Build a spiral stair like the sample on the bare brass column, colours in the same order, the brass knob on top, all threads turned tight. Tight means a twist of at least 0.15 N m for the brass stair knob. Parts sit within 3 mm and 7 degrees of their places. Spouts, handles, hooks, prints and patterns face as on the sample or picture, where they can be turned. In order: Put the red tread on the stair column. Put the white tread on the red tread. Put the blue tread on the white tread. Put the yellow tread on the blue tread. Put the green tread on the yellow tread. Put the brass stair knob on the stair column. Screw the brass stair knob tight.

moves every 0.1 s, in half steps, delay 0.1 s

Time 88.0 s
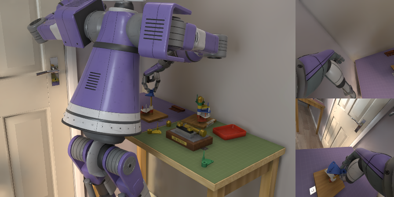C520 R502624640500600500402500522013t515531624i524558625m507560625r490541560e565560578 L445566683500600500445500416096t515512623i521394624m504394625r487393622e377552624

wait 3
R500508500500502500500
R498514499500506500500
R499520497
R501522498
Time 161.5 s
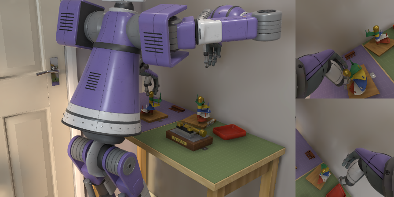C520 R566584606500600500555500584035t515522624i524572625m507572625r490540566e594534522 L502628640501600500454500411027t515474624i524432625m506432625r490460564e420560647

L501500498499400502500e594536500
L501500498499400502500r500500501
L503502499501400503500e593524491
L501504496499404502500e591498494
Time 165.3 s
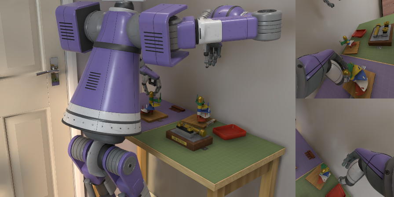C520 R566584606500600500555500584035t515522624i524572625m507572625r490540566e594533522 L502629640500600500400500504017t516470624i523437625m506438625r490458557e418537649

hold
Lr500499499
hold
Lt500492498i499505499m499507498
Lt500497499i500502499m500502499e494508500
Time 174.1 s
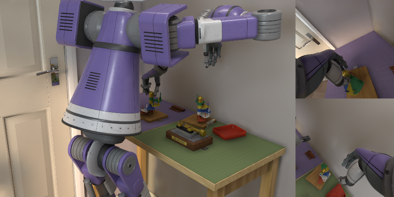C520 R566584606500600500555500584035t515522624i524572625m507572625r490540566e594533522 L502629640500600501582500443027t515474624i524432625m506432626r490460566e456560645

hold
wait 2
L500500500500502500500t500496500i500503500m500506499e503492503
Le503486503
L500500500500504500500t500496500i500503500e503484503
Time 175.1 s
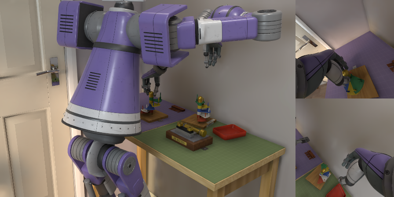C520 R566584606500600500555500584035t515522624i524572625m507572625r490540566e594533522 L502629640500600500571500430021t515473624i524437625m506437625r490460566e456556647

L500500500500560500500
L500500500500574500500t500498500i499500500e474468512
L501500498500586500500t501493499i499502499m500503499r500500499
L499500497500588500500t501487497i499504498m500506498r500500497
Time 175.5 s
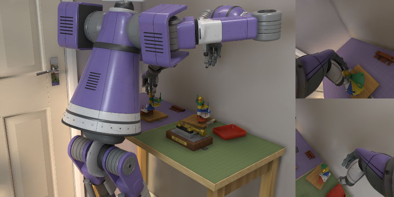C520 R566584606500600500555500584035t515522624i524572625m507572625r490540566e594534522 L502629640500600500520500402019t515471624i523438626m506437625r490460566e450550649

L498500499500588500500t501486496i499507497m500507497
L498500499500588500500r500500497
L498500499498590499500t500487496i499508497m500507497r500500497
L498500499498590499500m500507498e407490499
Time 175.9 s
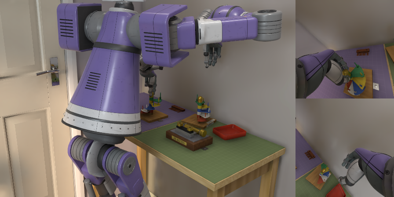C520 R566584607500600500555500584035t515522624i524572625m507572625r490540566e594534522 L502629640500600500462500407017t515470624i524438625m506438625r490460562e436544651

L498500499500588500500t500488497r500500497e401504492
L497500501500588500500e409504487
L497500501498590499500m499508497r500499497e428494487
L497500501498582499500e450488491
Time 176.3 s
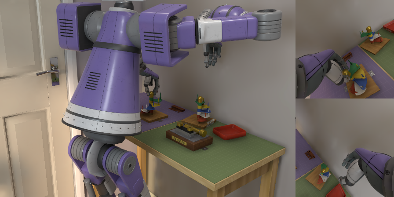C520 R566584607500600500555500584035t515522624i524572625m507572625r490540566e594533522 L502629640499600500413499451017t515469624i524438625m506437625r490459559e418544649

L497500501498572499500e474486495
L499500502498552499500r500499498e494484498
L499500502498532499500e502486501
L499500502498516499500
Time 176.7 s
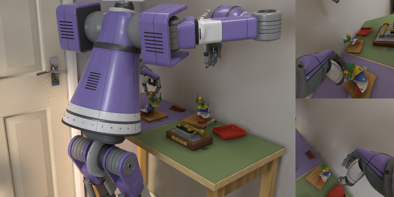C520 R566584606500600500555500584035t515522624i524572625m507572625r490540566e594533522 L502629640500600500400500493017t515470624i524438625m506438625r490458556e415541648

hold
hold
hold
Lt501491498i499506499m500506498r500499500
L499500502500498500500t500497499i500502499m500502499e492510497
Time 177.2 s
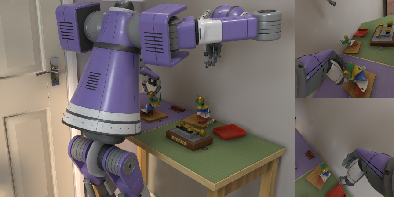C520 R566584606500600500555500584035t515522624i524572625m507572625r490540566e594533522 L502629640500600500400500493017t515470624i524438625m506438625r490458556e415540649

L499500502500496500500t500501500i500499500m500499500r500501500e489516496
L497500501500496500500t500501500i500498500r500501500e491516497
L498500499500490500500t500502500i500498500m500498500
L500500500500484500500t500502500i500498500m500498500
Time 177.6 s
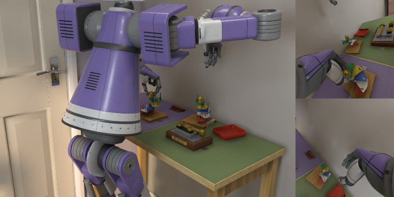C520 R566584606500600499554501584035t515522624i524572625m507572625r490540566e594533522 L502629640500600500401500489021t515471624i524435625m506436625r490458556e413544648

L500500500500478500500t500502500i500498500m500498500
L500500500500468500500m500498500r500500502
L500500500500452500500t500501500i500498500m500498500r500501505
L500500500500434500500t500501500r500501505
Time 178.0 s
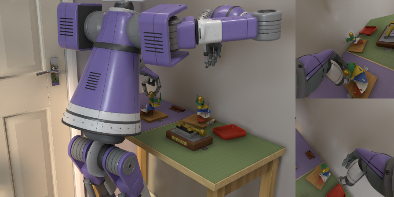C520 R566584607500600500554500584035t515522624i524572625m507572625r490540566e594533522 L502629640500600499405499469024t515473624i524434625m506433625r490458557e411550647

L500500500502418501500r500501506e533542503
L503500499502406501500r500501505
L504500499500402500500e576546506
L503500499500400500500r500500502e588540504
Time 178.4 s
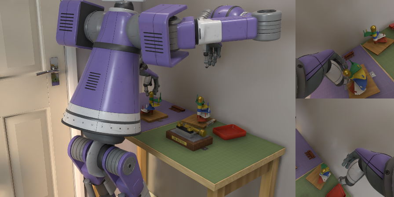C520 R566584606500600499555500584035t515522624i524572625m507572625r490540566e594534522 L502629640500600499442499419026t515474624i524432625m506432625r490460564e421560648

L501500498502400501500e594534498
L501502498501402503500r500500501
L501502498499402502500e585530488
L501504498499402502500e587500495
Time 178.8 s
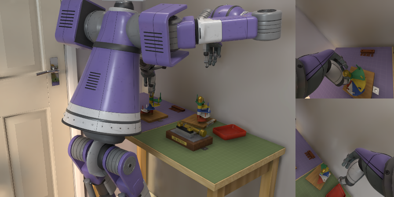C520 R566584606500600500555500584035t515522624i524572625m507572625r490540566e594533522 L502629640501600500513499401027t515474624i524432625m506432625r490460566e440568646

L502500501501410503500e580472501
L503498499499422502500e566462500
L501498498499442502500e545468499
L500498500500462500500e526478499
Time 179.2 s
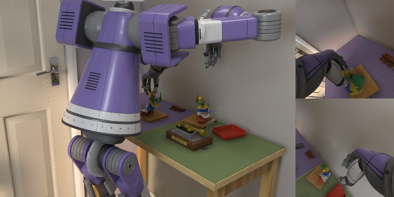C520 R566584606500600500555500584035t515522624i524572625m507572625r490540566e594533522 L502629640500600500572500430027t515474624i524432625m506432625r490460566e454562646

L499500502500480500500
hold
hold
hold
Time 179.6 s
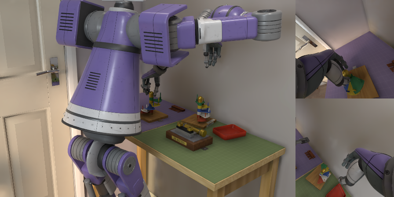C520 R566584606500600500554500584035t515522624i524572625m507572625r490540566e594533522 L502629640500600500578500437027t515474624i524432625m506432625r490460566e455561646

hold
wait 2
Lt500496500i500505500m501505500e504492501
L500500500500502500500
L503500499500504500500t500496500i500505500m500505500e506484502
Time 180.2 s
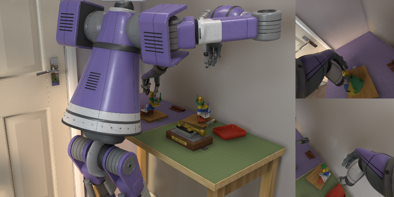C520 R566584606500600500555500584035t515522624i524572625m507572625r490540566e594533522 L502629640500600500577500436020t515472624i524437625m507436626r490460566e455559646

L500500500500508500500t500501500i499505500m500506500e508480503
L500500500500516500500i499505500m500501500
L500500500500526500500t500499500i500501500m500501500
L501500498500544500500t501493499i499503499m500503498r500500499
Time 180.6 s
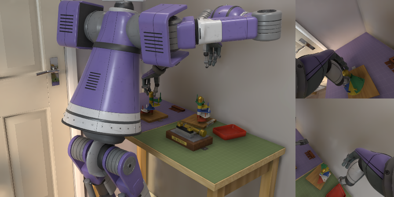C520 R566584607500600500554500584035t515522624i524572625m507572625r490540566e594533522 L502629640500600500566500425020t515472624i524438626m506438626r490460566e455556647

L501500498500560500500t501487497i499505498m499506497r500500497
L500500500500574500500t501490498e470468513
L500500500500584500500t500489497i499507498r500500497
L500500500500590500500t500488497m500506498r500500497
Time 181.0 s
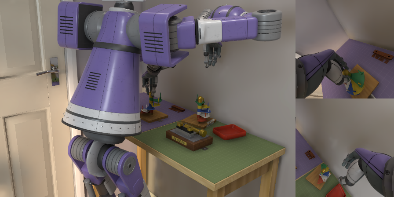C520 R566584606500600500555500584035t515522624i524572625m507572625r490540566e594533522 L502629640500600500513500401017t515470624i524438626m506438625r490460563e449550649

L498500499500590500500t500487496i499508497m500507497
L498500499500590500500r500500497
L498500499498590499500r500499497
L498500499498590499500e406494496
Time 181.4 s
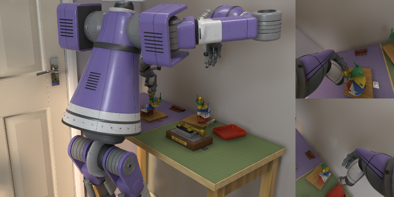C520 R566584607500600500555500584035t515522624i524572625m507572625r490540566e594533522 L502629640500600500455500411016t515470624i524439625m506439625r490460559e433544651

L498500499500588500500e404508489
L498500499500588500500r500499498e419496488
L497500501498588499500e445484489
L497500501497580501500e469480493
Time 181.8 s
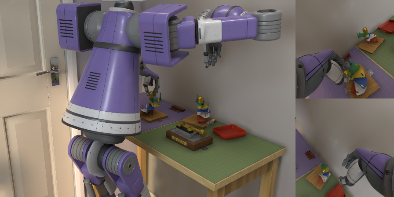C520 R566584607500600500555500584035t515522624i524572625m507572625r490540566e594533522 L502629640499600500409500458016t515469624i524438625m506438625r490458557e417543649

L498500499498572499500r500499499e494474498
L499500502498552499500e508472503
L499500502498532499500e514476503
L499498502500516500500
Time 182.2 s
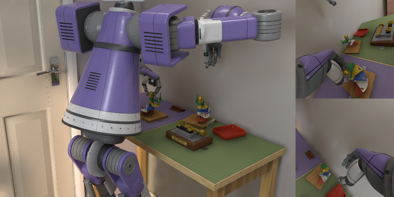C520 R566584606500600500555500584035t515522624i524572625m507572625r490540566e594533522 L502629640500600500400500500016t515469624i524438625m506438625r490457556e417538649

hold
hold
hold
Lt500491498i499506498m500506498e496504499
Lt500497499i500502499m500502499
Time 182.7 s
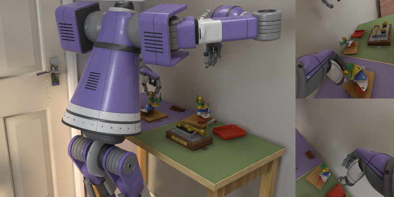C520 R566584606500600500555500584035t515522624i524572625m507572625r490540566e594533522 L502629640500600500400500501016t515469624i524438625m506438625r490457556e418538649

L500500500500498500500t500501500i500499500m500499500e492512499
L500500500500496500500t500501500i500499500m500499500e488516498
L498500499499490502500t500501500i500498500m500498500e486520497
L500500500500484500500t500502500i500498500m500498500
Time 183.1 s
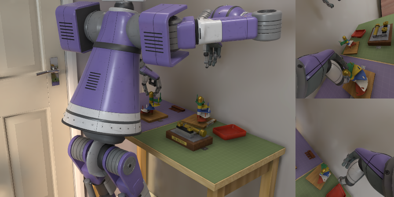C520 R566584606500600500554500584035t515522624i524572625m507572625r490540566e594533522 L502629640500600500400500498020t515471624i524436625m506436626r490457556e415541648

L500502500500476500500t500503500i500497500m500497500
L500500500500468500500t500502500
L498500499500452500500i500498500m500498500r500501504
L500500500500434500500i499499500r500502506
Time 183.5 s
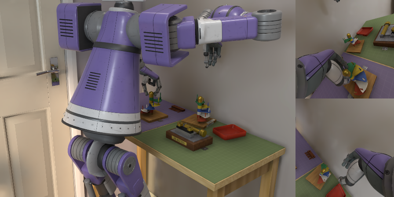C520 R566584606500600500554500584035t515522624i524572625m507572625r490540566e594533522 L502629640499600500404499471025t515474624i525433625m506433626r490458557e412549647

L500500500500418500500r500503507e522546499
L503500499501406498500r500501505
L503500499503398499500r500500504e570548506
L502500501502400501500
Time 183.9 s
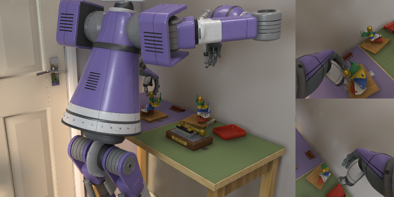C520 R566584606500600500555500584035t515522624i524572625m507572625r490540566e594533522 L502629640500600499444500417026t515474624i524433625m506433625r490460564e420559647

L503500499500400500500e595536502
L501502498499400502500r500500501
L501500498501402503500e589536489
L501502496499402502500e588510491
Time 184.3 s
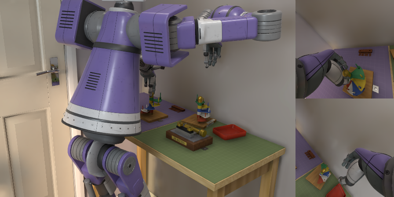C520 R566584606500600500555500584035t515522624i524572625m507572625r490540566e594533522 L502629640501600500516500401026t515474624i524433625m506433625r490460566e438568646

L501502498499410502500e582480497
L502500501499422502500e568466499
L502500501499442502500e547470498
L500498500499462502500e530480498
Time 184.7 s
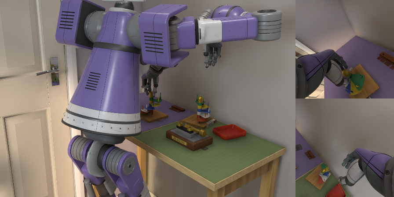C520 R566584606500600500555500584035t515522624i524572625m507572625r490540566e594533522 L502629640501600500568500426026t515474624i524433625m506433625r490460566e452563646

L498500499499480502500
hold
hold
hold
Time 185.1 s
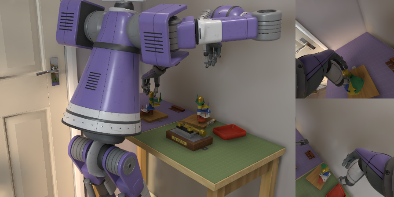C520 R566584606500600500554500584035t515522624i524572625m507572625r490540566e594533522 L502629640500600500574500433026t515474624i524433625m506433625r490460566e454562646

hold
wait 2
L500500500500502500500t500496500i500505500m500505500e504490501
Le505484504
L500500500500504500500t500496500i500505500m500505500
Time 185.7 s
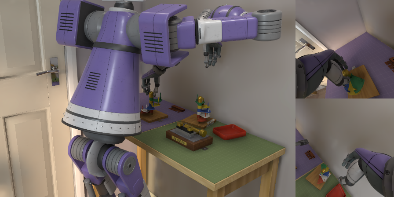C520 R566584606500600500555500584035t515522624i524572625m507572625r490540566e594533522 L502629640500600500573500432021t515472624i524436626m506436626r490460566e455560646

L500500500500508500500t500501500i500505500m500506500e503484503
L500500500500518500500t500498499i500502499m500502499e499480504
L500500500500528500500t501491498i499504499m500503498r500500498
L501500498500546500500t501485496i499505498m500505497r500500497
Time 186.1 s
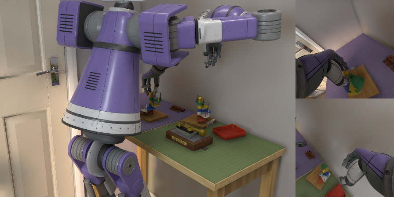C520 R566584607500600500555500584035t515522624i524572625m507572625r490540566e594533522 L502629640500600500560500420018t515471624i524438626m506438625r490460565e454557647

L501500498500564500500t501487497
L500500500500578500500i499506498r500500497e463466514
L499500502498588499500t501487496i499507497m500506497r500500497
L500498500498586499500
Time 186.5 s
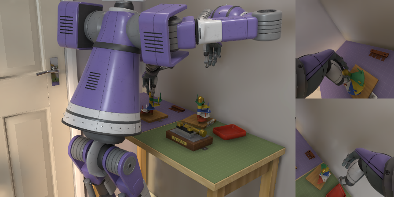C520 R566584606500600500554500584035t515522624i524572625m507572625r490540566e594533522 L502629640500600500511500401017t515470624i524438625m506438625r490460562e446550650

L500498500500574500500i499506498r500500497
L500498500500556500500
L500498500500536500500
L500498500500518500500t501488497i499507498r500499498
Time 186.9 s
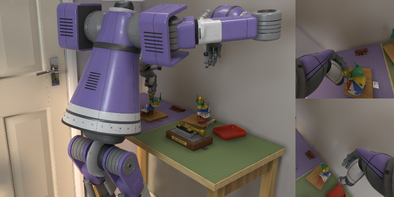C520 R566584606500600500555500584035t515522624i524572625m507572625r490540566e594533522 L502629640500600500466500406017t515470624i524437625m506438625r490460559e436547651

hold
hold
Lr500499498
hold
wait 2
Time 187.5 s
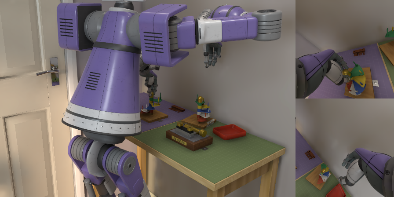C520 R566584607500600500555500584035t515522624i524572625m507572625r490540566e594533522 L502629640500600500465500406017t515470624i524438625m506438625r490458556e436546651

hold
Lt500494498i499504499m500503499
L500498500500498500500t500499500i500500501m500501500
Lt500501500i500499500m500499500
L500498500500496500500t500501500i500498500m500498500
L498498499500490500500t500502499i500498499m500498499
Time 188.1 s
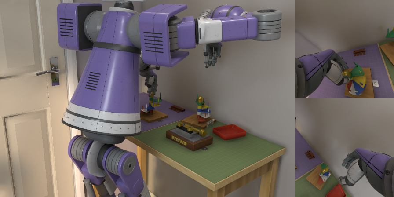C520 R566584606500600500555500584035t515522624i524572625m507572625r490540566e594533522 L502629640500600500467500406021t515472624i524436625m506436625r490458556e436546651

L498500499500484500500t500502500i500497500m500498500
L500500500500480500500i500498500m500498500
L502500501500474500500i500498500m500498500r500501505e524508498
L500500500500460500500m500498500r500502506
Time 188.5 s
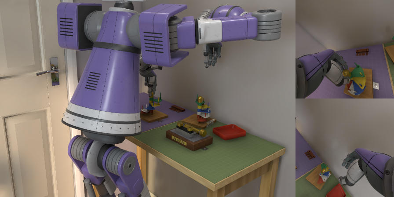C520 R566584606500600500555500584035t515522624i524572625m507572625r490540566e594533522 L502629640500600500482500402025t515474624i524433625m506434625r490458557e439548651

L500500500500448500500r500502506
L500502500500434500500r500501506e548526492
L502502501500426500500
L502500501502422501500
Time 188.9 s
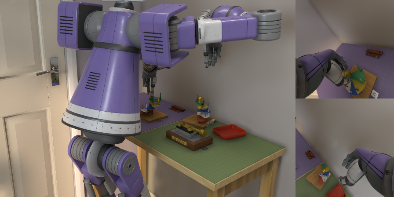C520 R566584606500600499555500584035t515522624i524572625m507572625r490540566e594533522 L502629640501600500529500404026t515474624i524433625m506432625r490460565e448554649

L500500500502420501500e539532486
L500500500500430500500r500500501e536510489
L500500500500440500500e534490493
L502498501500454500500
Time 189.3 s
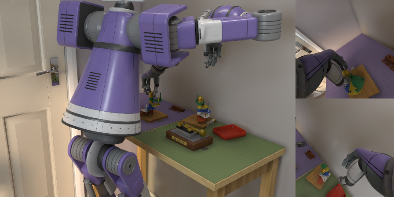C520 R566584606500600500555500584035t515522624i524572625m507572625r490540566e594533522 L502629640500600501575500433026t515474624i524433625m506432625r490460566e456557647

L500500500500470500500
L500500500500484500500
hold
L500500500
